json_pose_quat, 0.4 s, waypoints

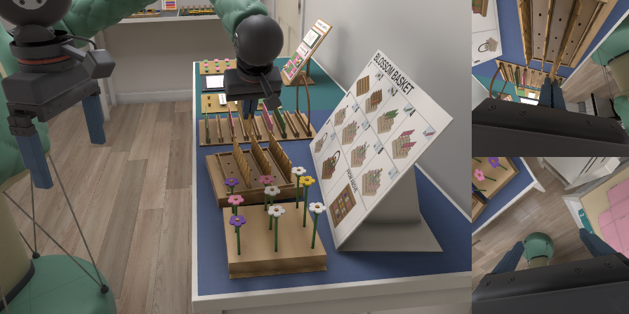R 645 -363 266, 0 0 -100, 0 -100 0, 110. L 786 45 171, -21 45 -87, -91 -42 0, 2. Camera 985 -756 516, -24 84 -48, 96 26 -3
{"right": {"position": [0.645, -0.363, 0.266], "rotation": [0.001, -1.000, 0.000, 0.001], "gripper": 0.110}, "left": {"position": [0.786, 0.045, 0.171], "rotation": [0.140, -0.814, 0.520, 0.219], "gripper": 0.002}}

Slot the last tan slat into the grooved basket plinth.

{"left": {"position": [0.760, -0.041, 0.136], "rotation": [0.134, -0.822, 0.507, 0.221], "gripper": 0.000}}
